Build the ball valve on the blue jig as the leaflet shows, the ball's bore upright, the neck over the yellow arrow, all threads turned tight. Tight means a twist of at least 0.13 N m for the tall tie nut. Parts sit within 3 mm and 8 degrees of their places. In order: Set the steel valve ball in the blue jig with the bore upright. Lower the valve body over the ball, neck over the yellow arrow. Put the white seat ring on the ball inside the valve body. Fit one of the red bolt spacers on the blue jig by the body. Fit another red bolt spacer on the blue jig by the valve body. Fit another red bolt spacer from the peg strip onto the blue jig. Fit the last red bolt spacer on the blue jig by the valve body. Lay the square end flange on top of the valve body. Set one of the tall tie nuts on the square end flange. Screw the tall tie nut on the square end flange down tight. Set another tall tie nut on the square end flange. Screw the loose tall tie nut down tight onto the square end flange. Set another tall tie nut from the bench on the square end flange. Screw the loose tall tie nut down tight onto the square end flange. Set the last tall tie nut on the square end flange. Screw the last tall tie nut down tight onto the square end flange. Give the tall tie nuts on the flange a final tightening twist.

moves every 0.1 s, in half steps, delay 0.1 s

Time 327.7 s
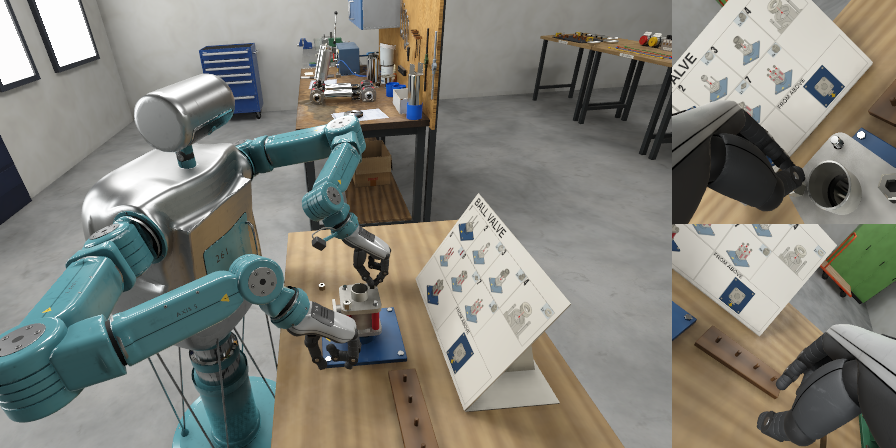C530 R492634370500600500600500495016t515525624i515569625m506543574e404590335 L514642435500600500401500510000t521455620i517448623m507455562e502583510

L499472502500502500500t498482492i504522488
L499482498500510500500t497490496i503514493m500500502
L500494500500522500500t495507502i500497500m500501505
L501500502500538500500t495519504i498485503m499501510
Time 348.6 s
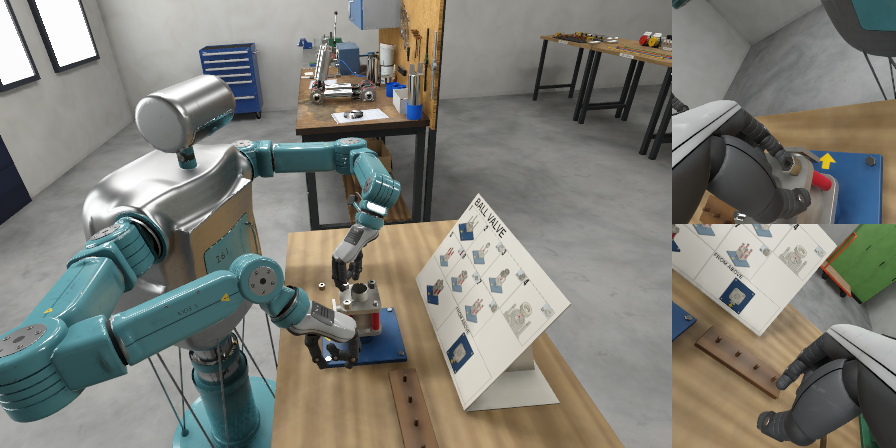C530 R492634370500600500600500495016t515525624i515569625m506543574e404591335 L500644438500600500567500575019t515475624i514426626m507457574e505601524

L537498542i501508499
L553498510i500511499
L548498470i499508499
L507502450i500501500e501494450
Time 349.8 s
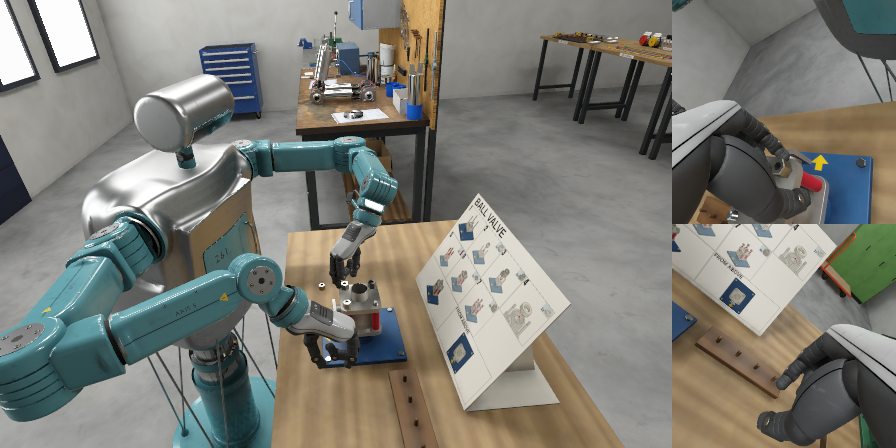C530 R492634370500600500600500495016t515525624i515569625m506543574e404590335 L499644442500600500567500574021t515475624i515423626m507457574e505601527

L548498470i499508499
L509502450i500501500e501494450
L471504454i500498500
L458504485
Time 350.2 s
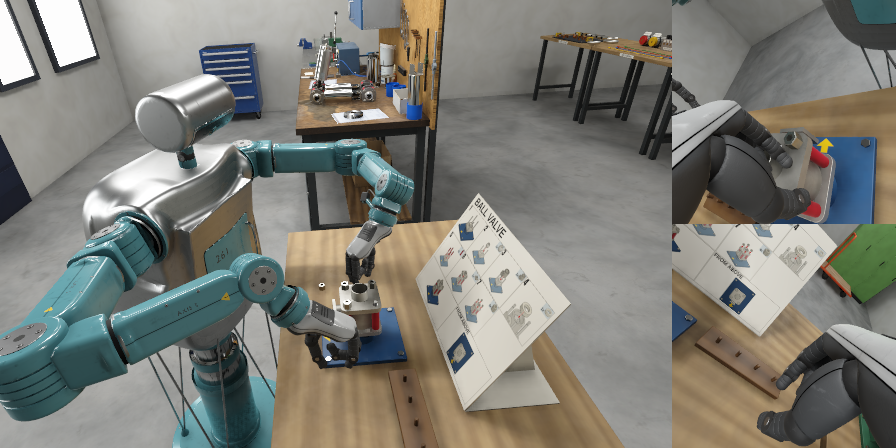C530 R493634370500600500600500495016t515525624i515569625m506543574e404590335 L507644439499600500567500574015t515476624i515434625m507457574e505601522

L464504512i499498500
L478500527i500499500
L491500534
L514500542
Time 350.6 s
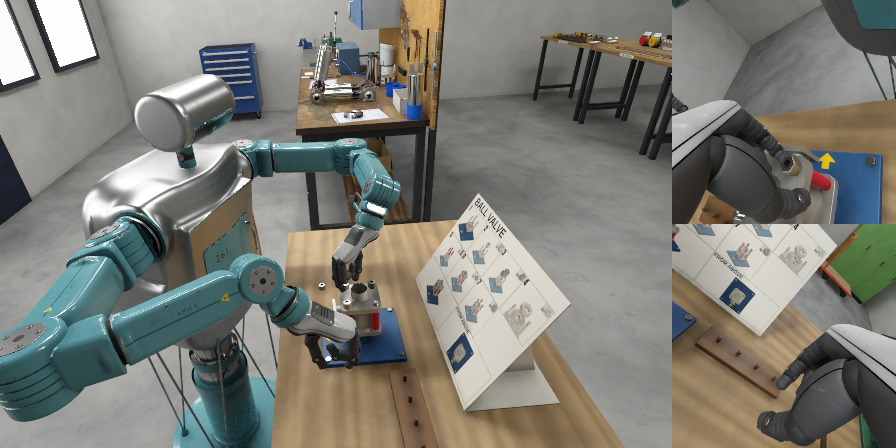C530 R492634370500600500600500495016t515525624i515569625m506543574e404590335 L500645438500600500567500575019t515475624i514426626m507457574e505601524

L537498542i501508499
L551498511i500512499
L548498470i499509499e503492458
L506502446i500501500e502492448
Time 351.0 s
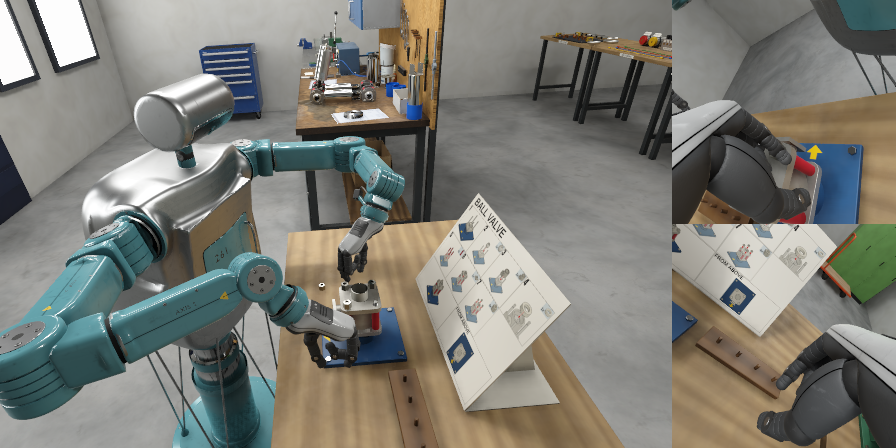C530 R492634370500600500600500495016t515525624i515569625m506543574e404590335 L505644445500600500567500575017t515476624i515431625m507457574e505602528

L467502447i500498500e500494456
L449502473
L453500496i499497500
L473500507
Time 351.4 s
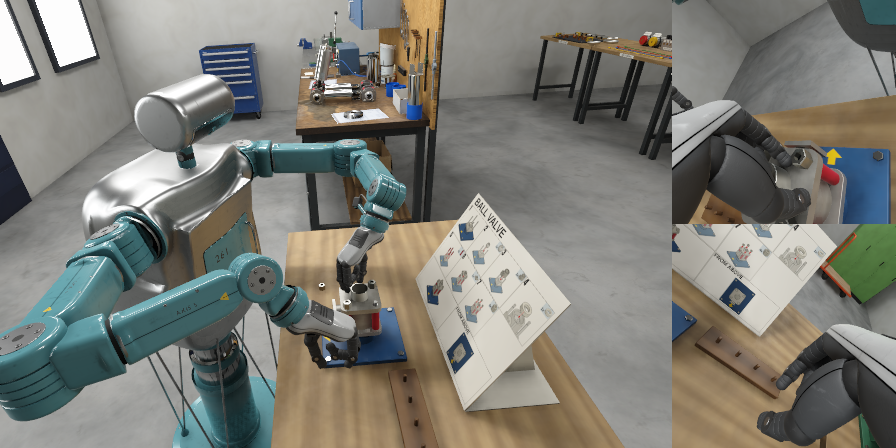C530 R492634370500600500600500495016t515525624i515569625m506543574e404590335 L502645435500600500567500574016t515476624i516432625m507457574e505601520

L491500505i500499500
L498500501
hold
hold
L523500500
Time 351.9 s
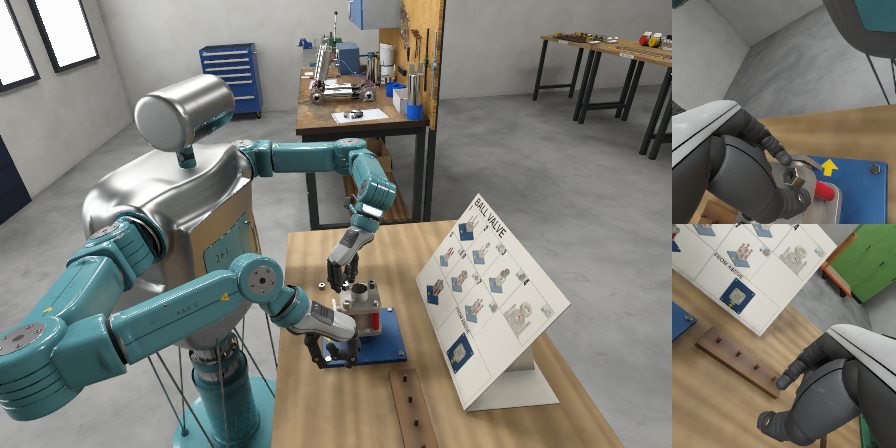C530 R492634370500600500600500495016t515525624i515569625m506543574e404590335 L497645436500600500567500575017t515475624i515430625m507457574e505601522

L539502499
L517502508
L486502518
L478500527
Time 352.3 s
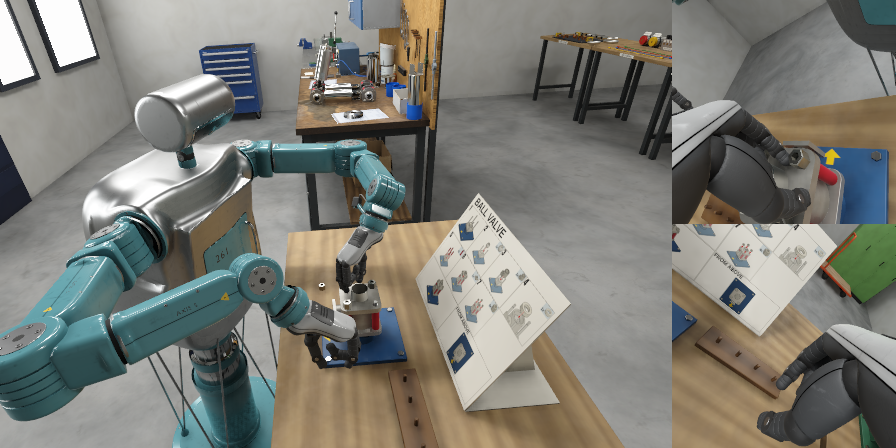C530 R492634370500600500600500495016t515525624i515569625m506543574e404590335 L502645436500600500567500575017t515475624i515430625m507457574e505601521

L491500534i500503500
L516500541i501506500e499494535
L536498540i501508499
L550498509i500512499
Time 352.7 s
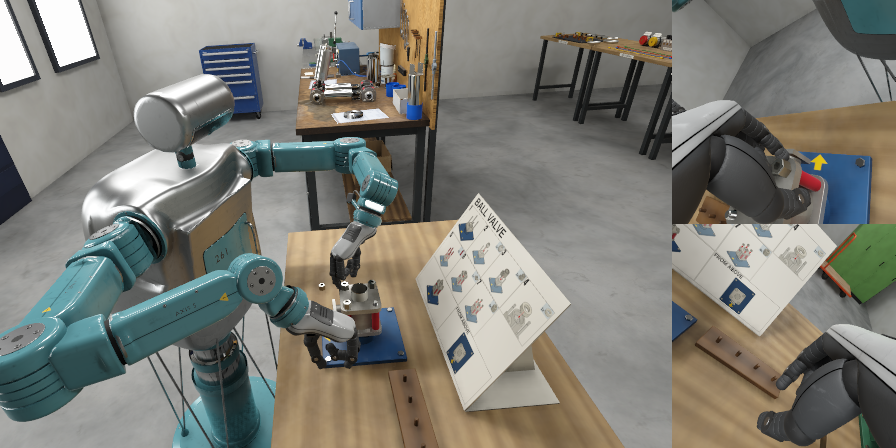C530 R492634370500600500600500495016t515525624i515569625m506543574e404591335 L499645441500600500567500574020t515475624i515424626m507457574e505601528

L545498469
L507502450i499500500
L471504454i500497500
L458504483
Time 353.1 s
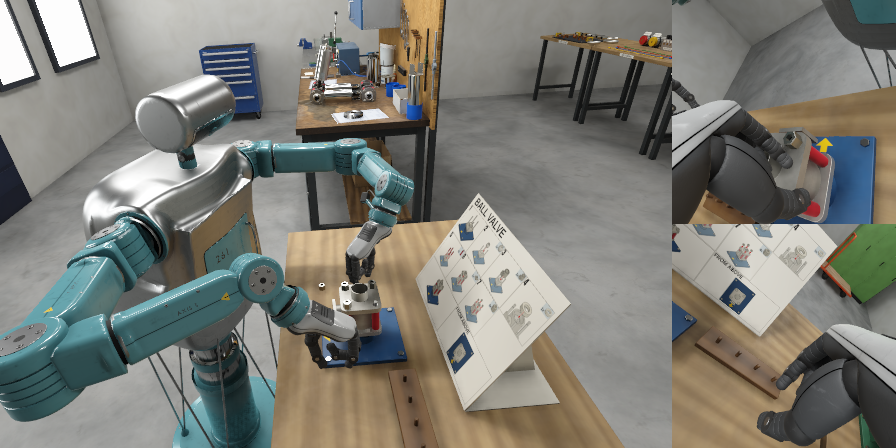C530 R493634370500600500600500495016t515525624i515569625m506543574e404591335 L507645439500600500567500574015t515476624i515434625m507457574e505601523

L463502510
L476500525
L489500534e499494534
L514500542i501505499e498494536
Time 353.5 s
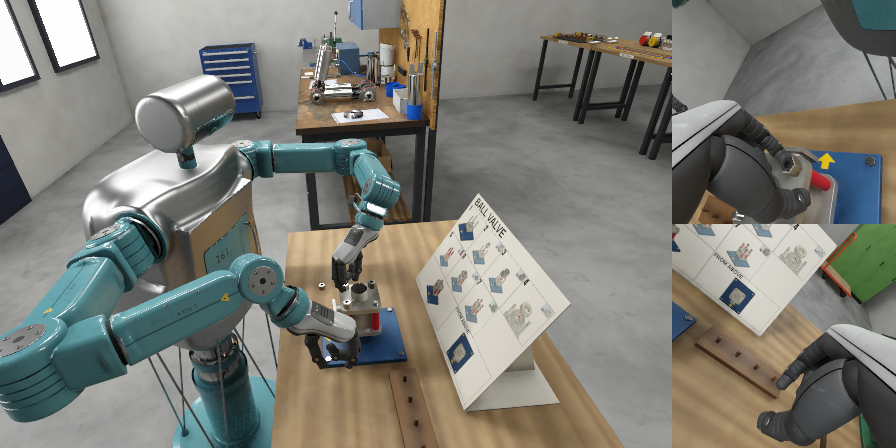C530 R493634370500600500600500495016t515525624i515569625m506543574e404591335 L500645438500600500567500575018t515475624i514427626m507457574e505602524

L537498542i501507499
L551498511i500511499
L552498469i499512499
L508502446i500502500
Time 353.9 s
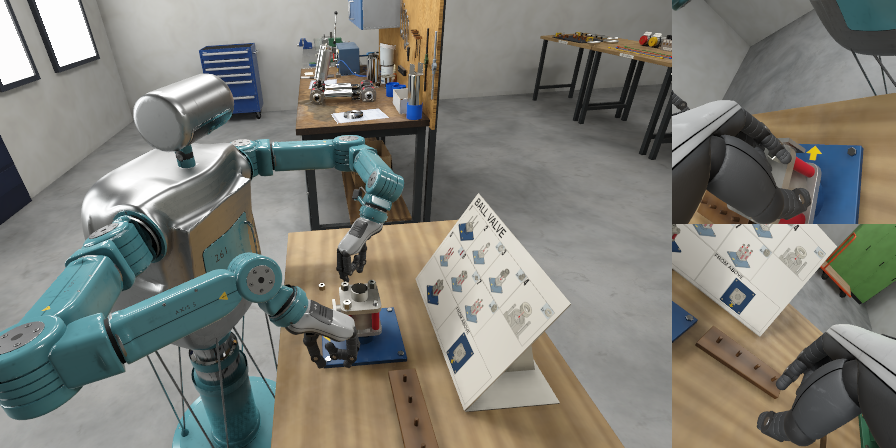C530 R492634370500600500600500495016t515525624i515569625m506543574e404590335 L505645445500600500567500574017t515476624i516430625m507457574e505601528

L467502447i500498500
L449500473
L451500497i499497500e501492510
L473500507
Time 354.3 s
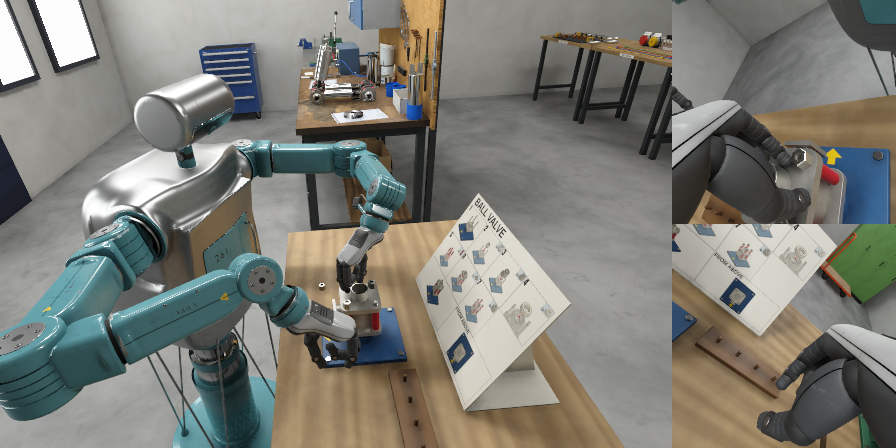C530 R492634370500600500600500495016t515525624i515569625m506543574e404590335 L502645435500600500567500574016t515476624i516432625m507457574e505601520

L491500505
hold
hold
L500500500500470500500
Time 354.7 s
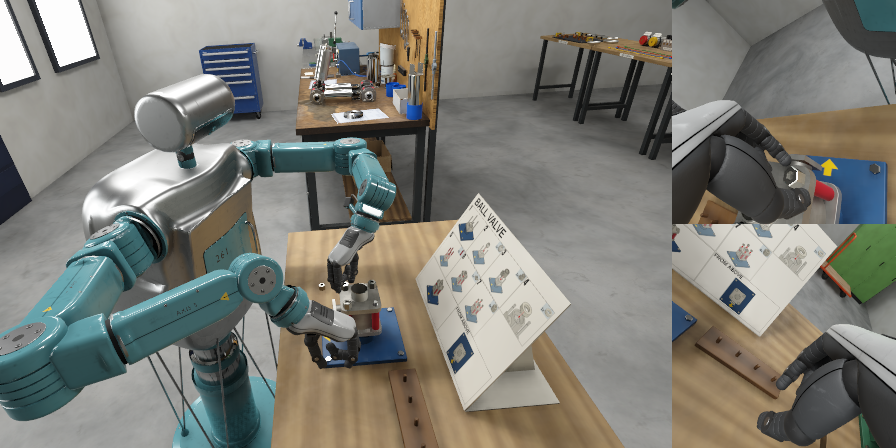C530 R492634370500600500600500495016t515525624i515569625m506543574e404590335 L497645436500600500567500575017t515475624i515430625m507457574e505600522

L500500500500438500500t500498500i500502500
L500498500500420500500t500496500i500504500e497456549
L500498500500416500500i500504500
L500498500498434501500t500497500i500505500e493450521
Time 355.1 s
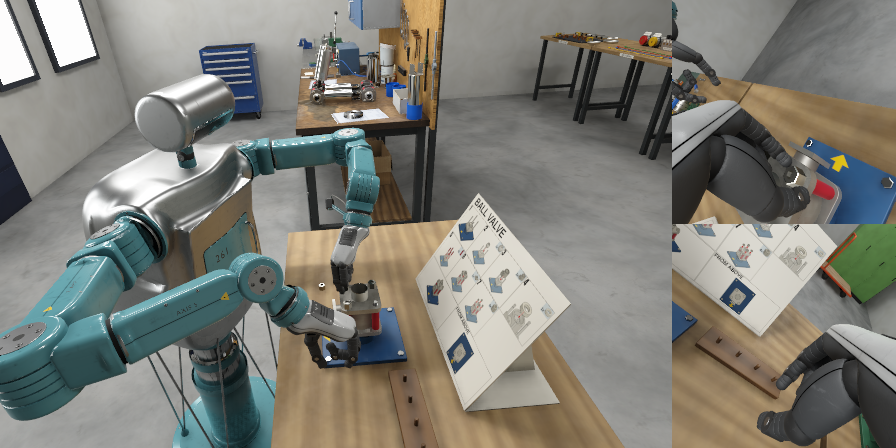C530 R492634370500600500600500495016t515525624i515569625m506543574e404590335 L498645436501600501528499596013t515473624i515433625m507457574e505596528

L498500501498464501500t500497500i500505500
Li501505500
L500502500501496502500t500497500i500503500
Lt500501500i500501499
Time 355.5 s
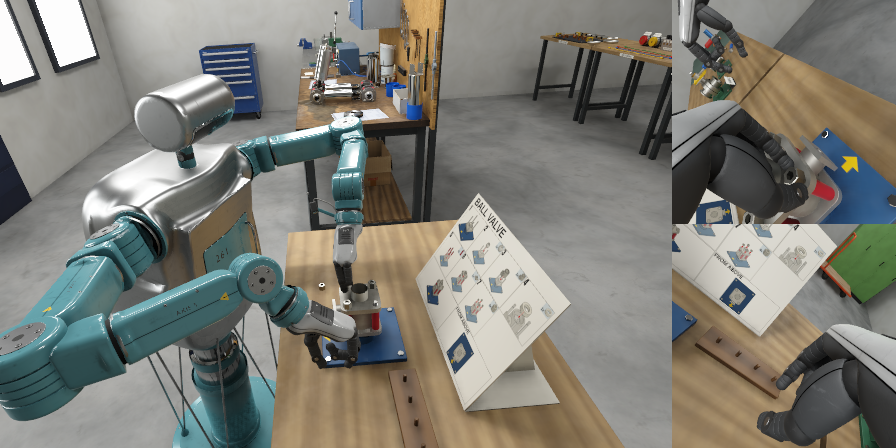C530 R492634370500600500600500495016t515525624i515569625m506543574e404590335 L497645436500600500505500600008t515470624i515437626m507457574e504589531

L500502500500500500500t500494498i501509497m500500499
Lt501484495i503518494m500500497
Lt501487496i502515495
Lt501487496i503515495m500500497
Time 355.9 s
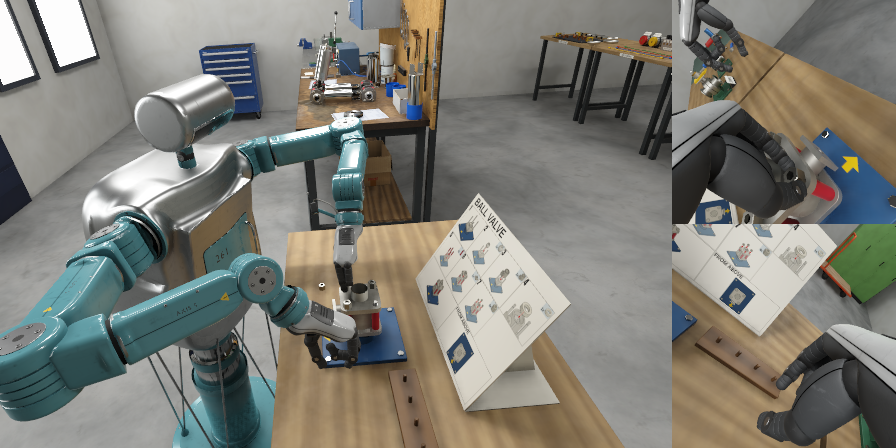C530 R492634370500600500600500495016t515525624i515569625m506543574e404590335 L498645436500600500504500600004t516467623i516440625m507457572e504589531

L501500502500514500500t501484494i503518493m500500497
L501500502500536500500t502481493i504521491m500500497
L498500501500554500500t502478492i505524490m500500497
L498500501500560500500t501476490i505527487m500500497
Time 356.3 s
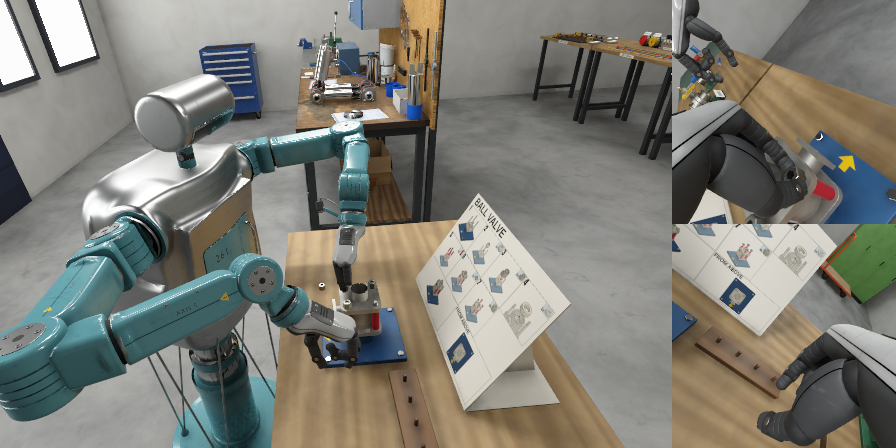C530 R492634370500600500600500495016t515525624i515569625m506543574e404590335 L498645436500600500521500598004t517467623i516440625m507457568e505591531

L498500501500560500500t501473488i506529485m500500497
L498500501500560500500m500500497
L499500502500548500500t500473488
L499500502500526500500t499473488m500499498
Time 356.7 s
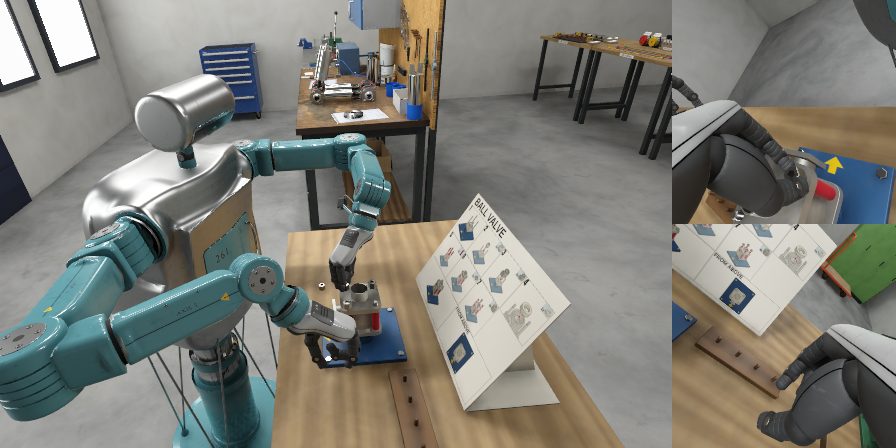C530 R492634370500600500600500495016t515525624i515569625m506543574e404590335 L498645436500600500559500581003t519466623i516440625m507456565e505598525

hold
L497500503502502499500
hold
L499500502502502499500e499492498
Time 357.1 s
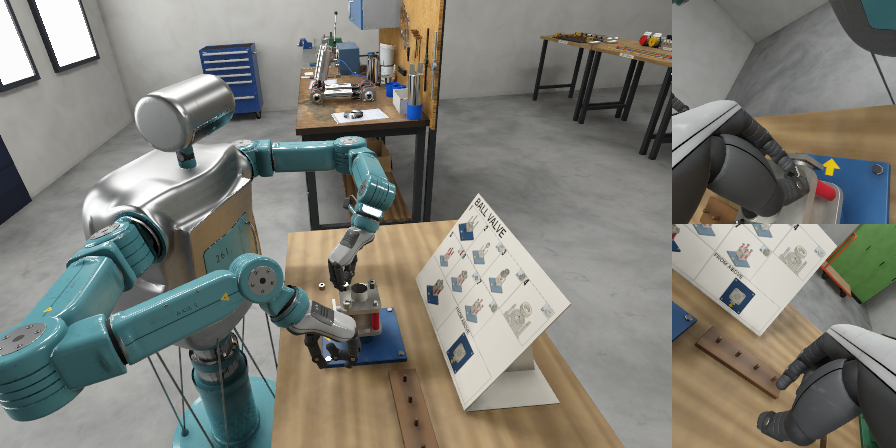C530 R492634370500600500600500495016t515525624i515569625m506543574e404590335 L498645436500600499565500576004t519466623i516440625m507456563e505600522

L499500502500518500500e500496485
L499500502500532500500t497473488i506530485
L501500502500524500500
L507498496499508498500i505525487
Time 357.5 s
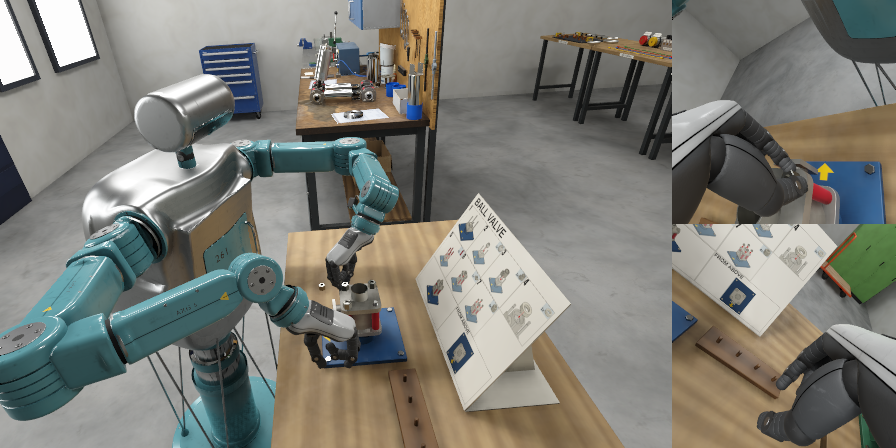C530 R492634370500600500600500495016t515525624i515569625m506543574e404590335 L497645436499600500573501568001t518465623i516443624m507456563e505600520

hold
hold
Lt498487495i502513494
R501502502 L507494496t500501500i500501500
R499500519501494502500 L507478496i500499500
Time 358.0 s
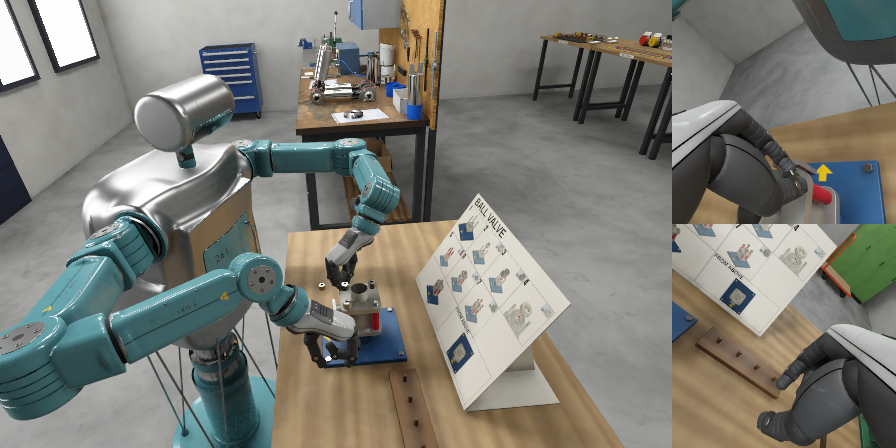C530 R492634370500600500600500495016t515525624i515569625m506543574e404590335 L497645437499600500576500565001t518465623i516443624m507456563e505600519

R497498540501486502500 L508460500t499501500i500499500
R493502572500474500500 L510456520t499501500i500499500
R489508603500466500500 L511464549t499506501i500493501m500500503
R486512620500460500500 L518474586t498507501i499492501m500501504e497486580
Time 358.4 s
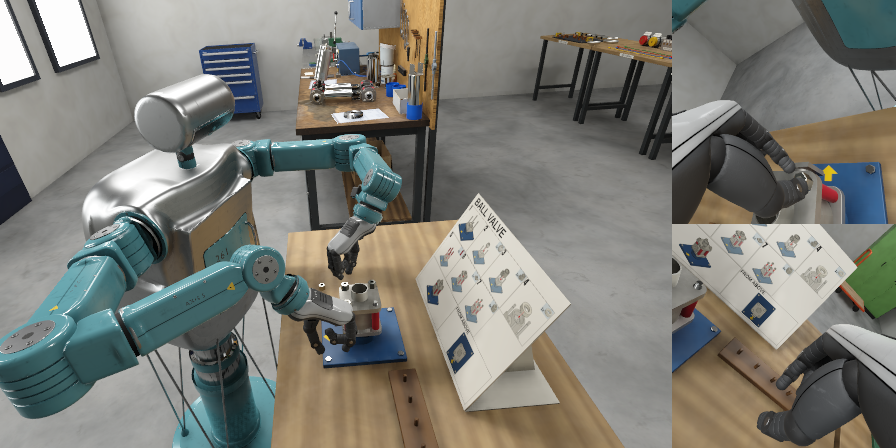C530 R491634381500600500600500508016t515525624i515569625m506543574e407590335 L498638439500600500576500565004t518467623i516441624m507456563e505597520

R485516627500458500500 L526480615500498500500t498506501m500502505e490490607
R485518627500458500500e567490525 L528484629i499496501m499501506e481496617
R487520624502458499500e573492532 L528488631502498501500e473502611
R487522624502456499500e577496539 L528494631502498501500t499501500m500499504e468504600
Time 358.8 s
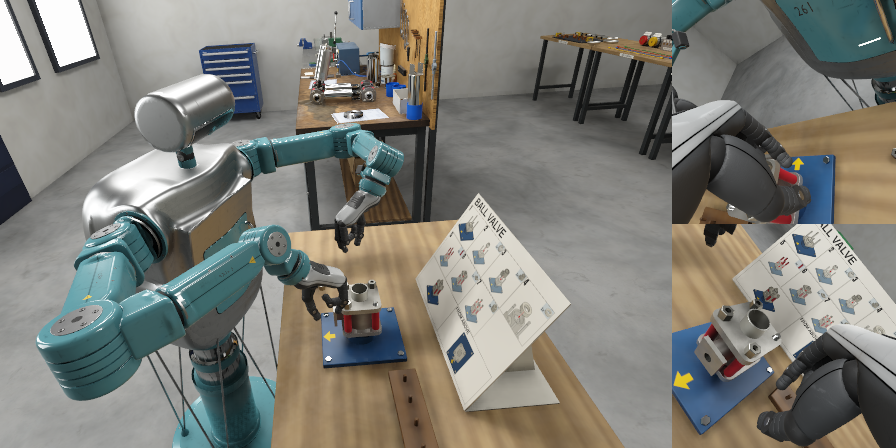C530 R488637405500600499594500534016t515525624i515569625m506543574e420588339 L502634460500600499575500566013t516474624i515433625m507457569e503595540

R485526625502456501500e584502547 L525498622m500500502e462506594
R485528625500458500500 L520504596500498500500m500500502
R486530622500458500500 L514508565m500500502
R486532620502458499500 L507506531m500499502
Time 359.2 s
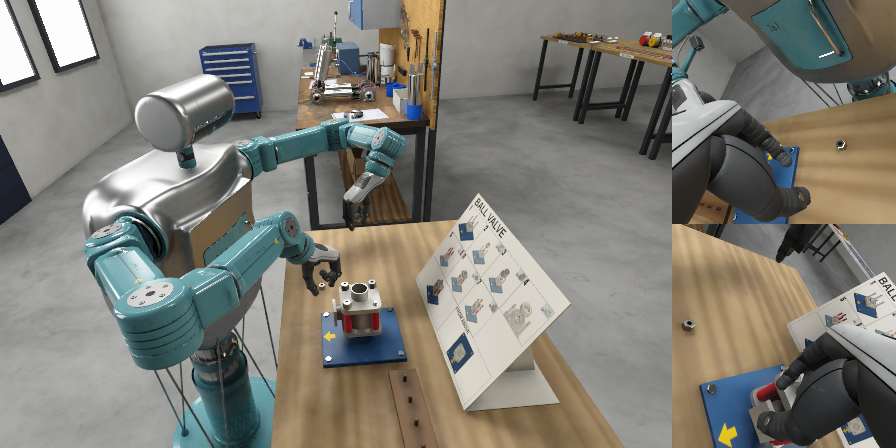C530 R485643431500600499578501562016t515525624i515569625m506543574e438588349 L508633485500600499574500567015t515474624i515432626m506457573e496597560

R486536620502458499500e575518577
R487542618502458499500e572524586
R486550614502458499500e564530588
R487560603500460500500
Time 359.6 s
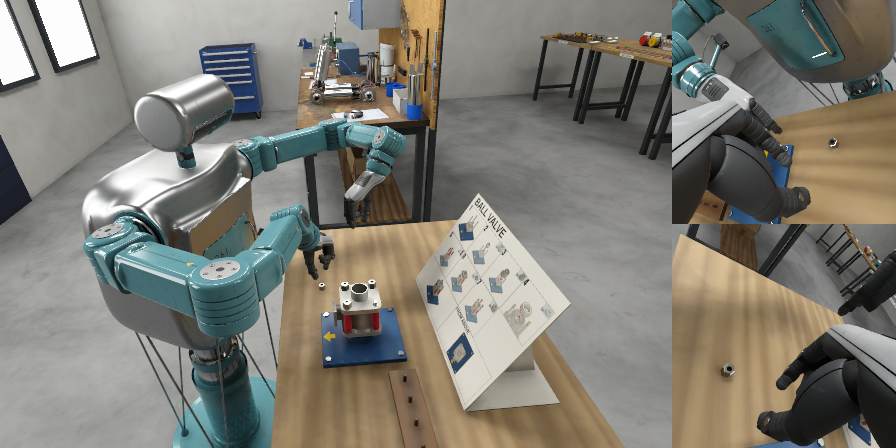C530 R482652460500600500552500585016t515525624i515569625m506543574e454592366 L508634489500600500574500567015t515474624i515432626m506456574e494597562

R491562586502464499500
R493558556502472499500
R497546528502482499500
R500526508500490500500
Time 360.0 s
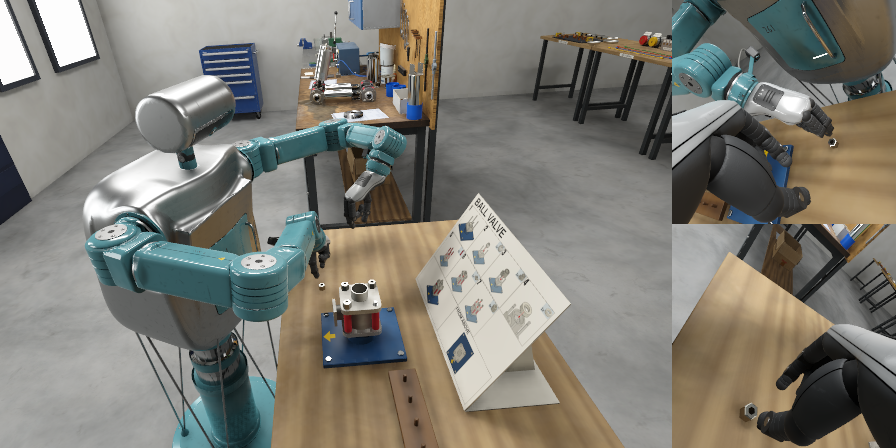C530 R480663475500600500532500595016t515525624i515569625m506543574e463601382 L508634489500600500574500567015t515474624i515432626m506456574e495597562

hold
hold
hold
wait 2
R499502498
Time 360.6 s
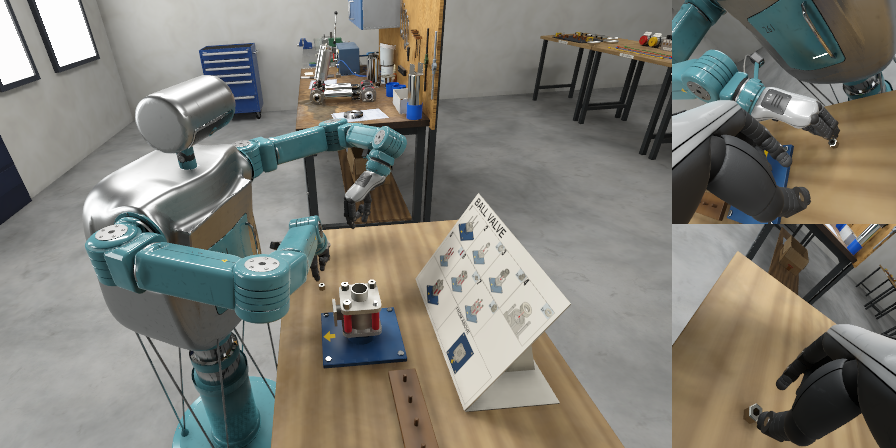C530 R480666476500600500528500596016t515525624i515569625m506543574e464603383 L509634488500600500574500567015t515474624i515432626m506456574e495597562

hold
hold
hold
R502522499t500505500i500496500
R502542501
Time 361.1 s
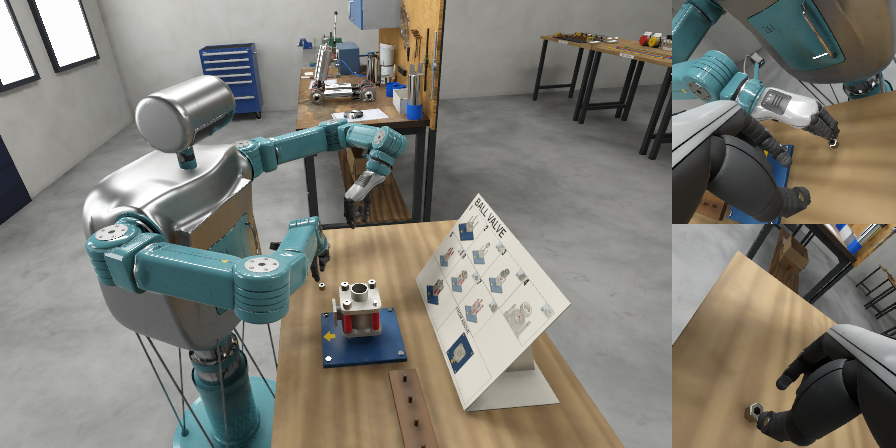C530 R480666476500600500528500596016t515525624i515569625m506543574e464603383 L508634488500600500574500567015t515474624i515432626m506456574e495597562

R502550501t500505500i500495500
R502544501501500498500t500501500i500499500
R500528500t500505499i500495499m500500499
R499510498t500501500i500499500m500500501
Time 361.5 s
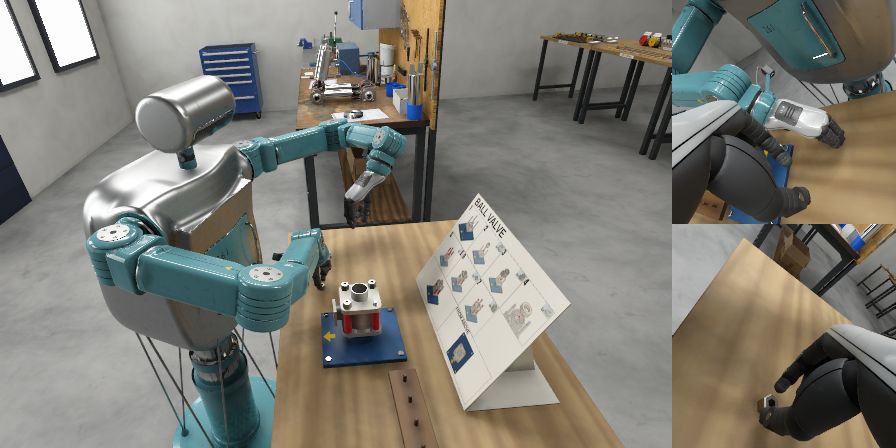C530 R481676476500600500528500596009t515530624i516565625m506543574e463609384 L509634489500600500574500567015t515474624i515432626m506456574e495597562

Rt500504499i500495499m500500499
R500500500t501507498i501493498m500500497
Rt500509497i501490497
Ri501492498m500500497
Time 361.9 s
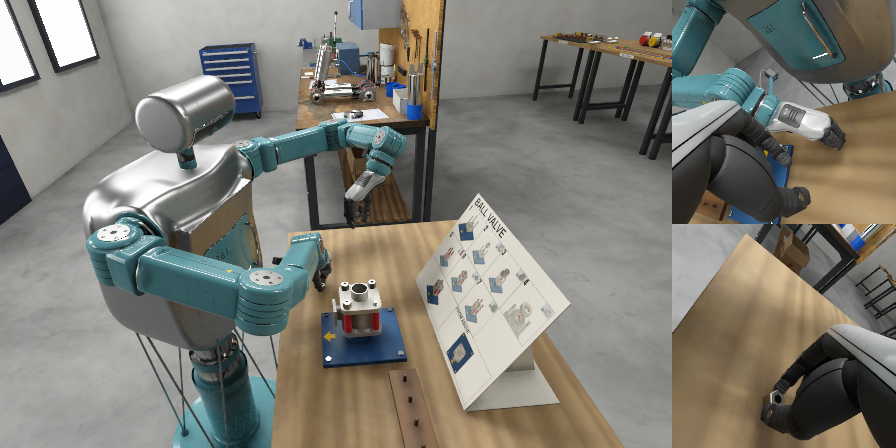C530 R481677476501600500528500596004t516533624i516562625m506543573e463610383 L508634489500600500574500567015t515474624i515432626m506456574e495597562

Rm500500497
Rt501508498m500500497
Rm500500497
Ri501492497m500500497
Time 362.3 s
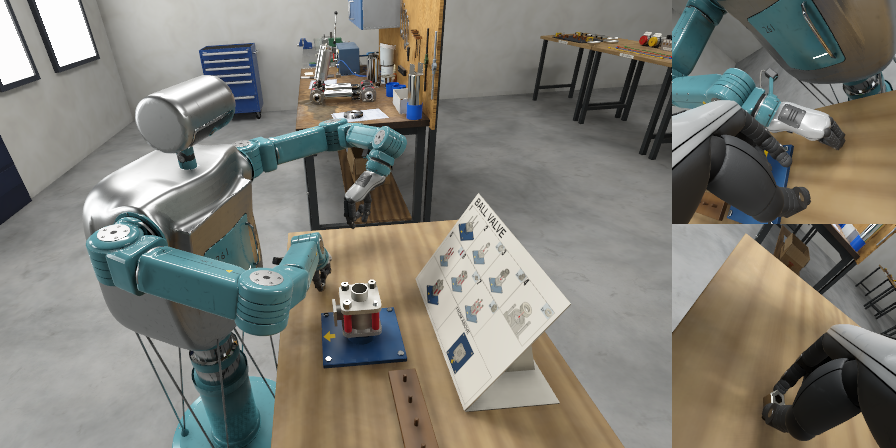C530 R481677476501600500528500596003t515534623i515561625m506544569e463610384 L508634488500600500574500567015t515474624i515432626m506456574e495597562

hold
R502488499i501491498m500500497
R503468497500498500500e501470498
R510440483500494500500
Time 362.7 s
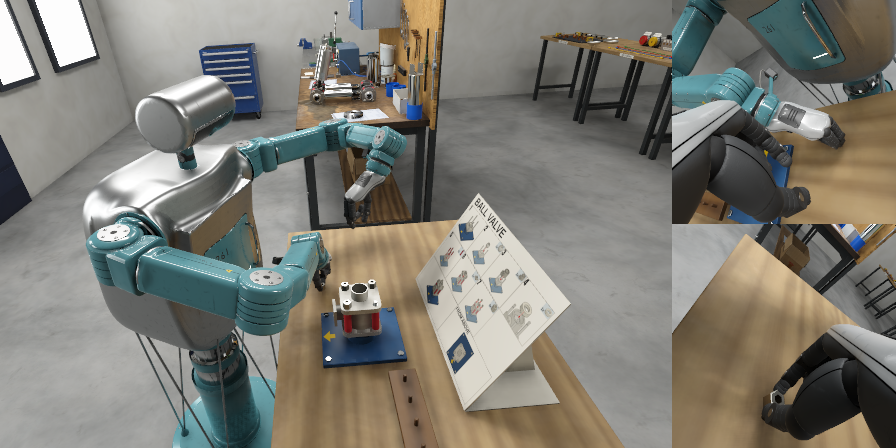C530 R481676476501600500528500596004t515534624i516561625m507544566e463610383 L509634488500600500574500567015t515474624i515432626m506456574e495597562

R521416463500488500500t501509498m500501498
R533406445501486502500
R541406432501484502500
R547414423498484501500
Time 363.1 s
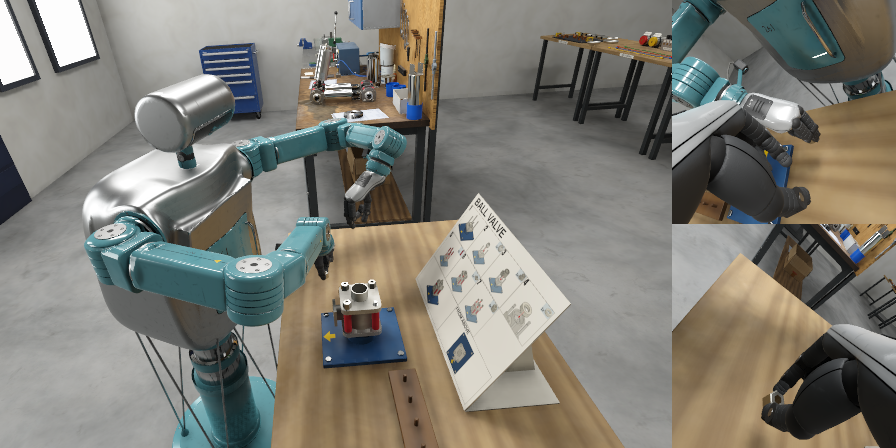C530 R485660469501600501521499598004t515534624i515561625m507545563e461599377 L508634489500600500574500567015t515474624i515432626m506456574e495597562

R551422413498484501500
R553430408500484500500
R557438405500484500500
R558448403498484501500
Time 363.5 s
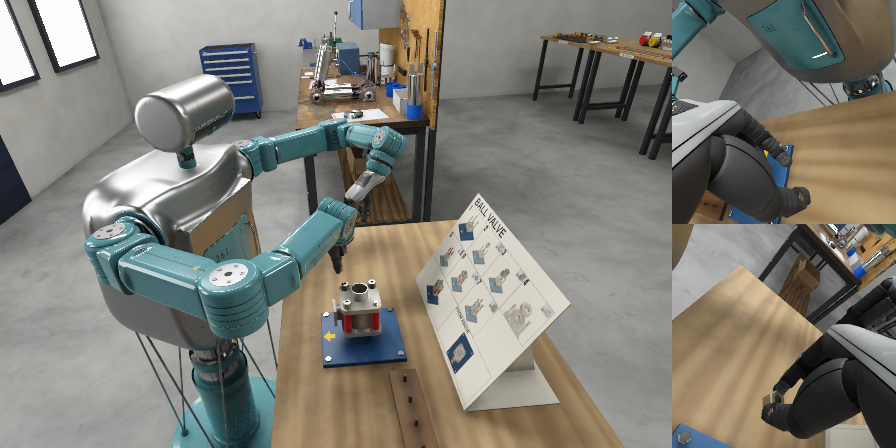C530 R496643451500600501510499600004t515534624i515561625m507545563e456596368 L508634489500600500574500567015t515474624i515432626m506456574e495597562

R561458400498484501500e494490493
R559476405500484500500e501494502
R553500413500486500500
R540524435498488501500
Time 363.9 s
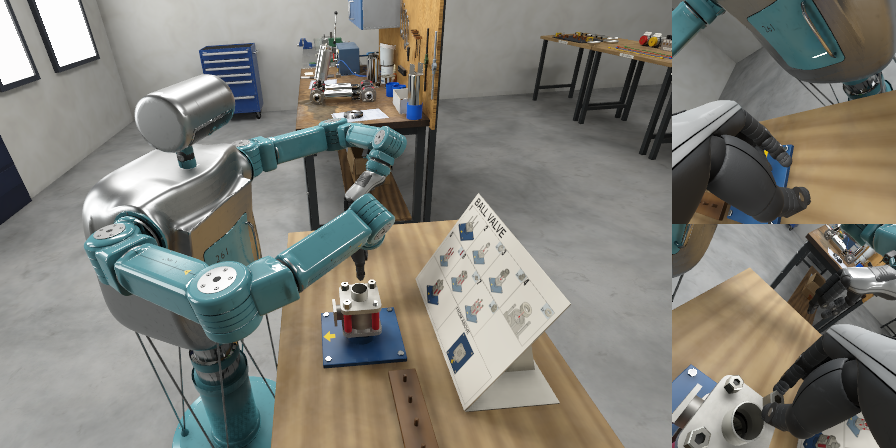C530 R508634430500600501498499600004t515534624i515561625m507545563e454595366 L508634489500600500574500567015t515474624i515432626m506456574e495597562

R525540462498492499500
R512536484498496499500
hold
R500504500
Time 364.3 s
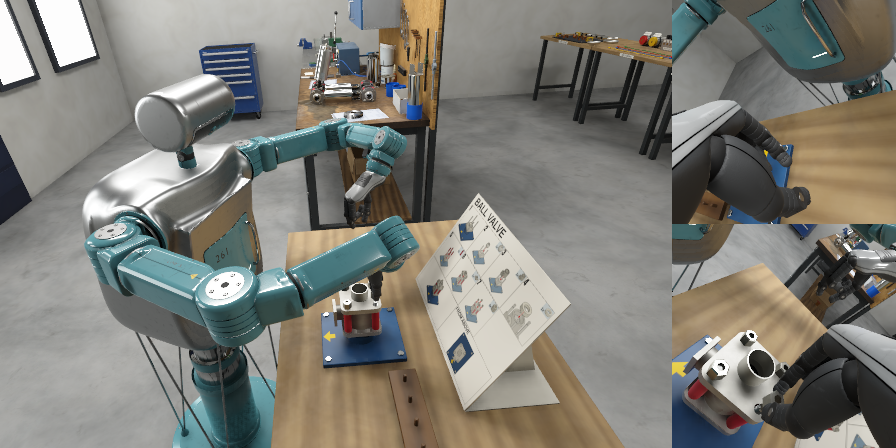C530 R514640421500600501492499600004t515534624i515561625m507545563e456599367 L509634489500600500574500567015t515474624i515432626m506456574e495597562

hold
hold
R501506502
R502512501
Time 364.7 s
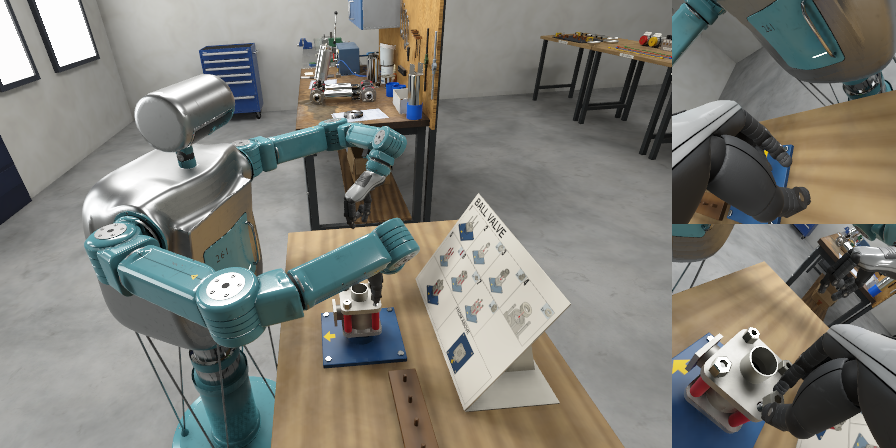C530 R514641421500600500492500600004t515534624i515561625m507545563e456599367 L509634489500600500574500567015t515474624i515432626m506456574e495597562

R501516502
R501514502
R500508500500498500500
R500502500500504500500
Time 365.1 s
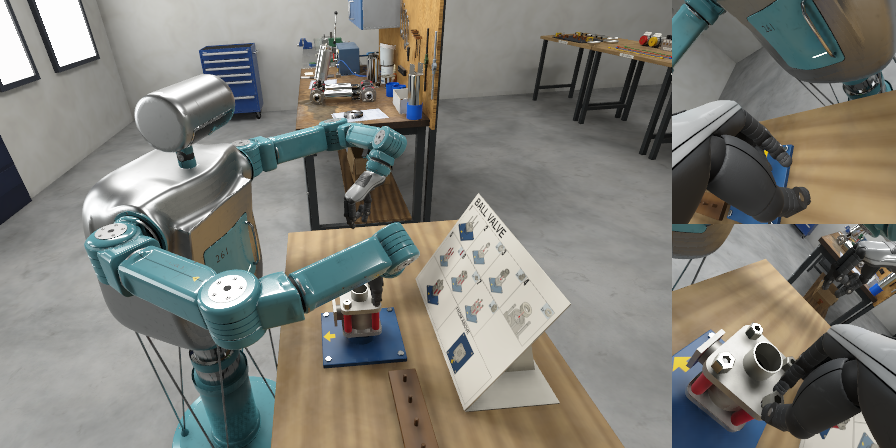C530 R514643421500600500492500600004t515533624i515560625m507545563e456600368 L509634488500600500574500567015t515474624i515432626m506456574e495597562

R501502502500530500500
R500502500500558500500e466486453
R500502500500572500500
R500502500500574500500
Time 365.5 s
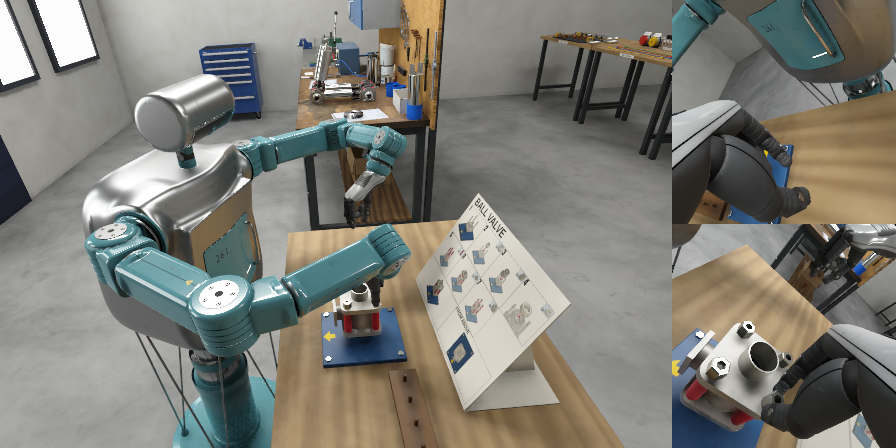C530 R514643421500600500506500600004t515533624i516560625m507545563e453599363 L509634488500600500574500567015t515474624i515432626m506456574e495597562

R500502500500574500500
R500502500502570499500t501507498i501494498
R500502500502544499500t500502499i500498499e487472489
R500502500502518499500t500499500i500501500
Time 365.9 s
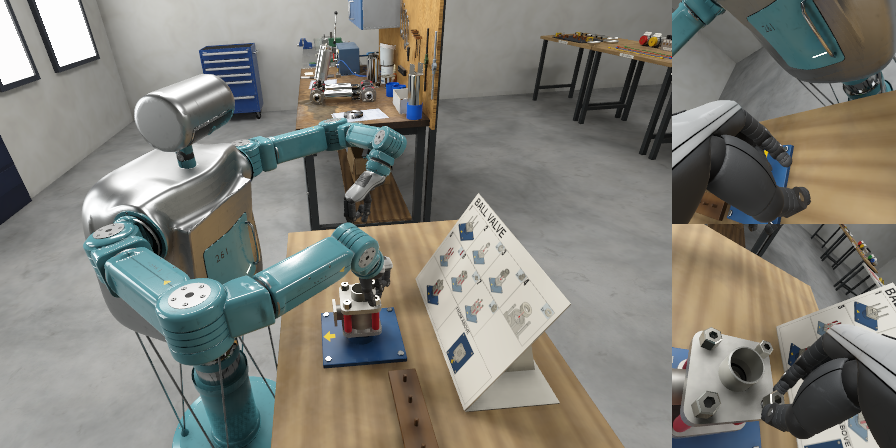C530 R514643421500600500561500579004t515533624i516560625m507545563e446594355 L508634489500600500574500567015t515474624i515432626m506456574e495597562

R500502500500504500500t500499500i500501500
R500500500t501498500i500502500
Rt501498500i500502500
Rt500494500i499505500m500500502
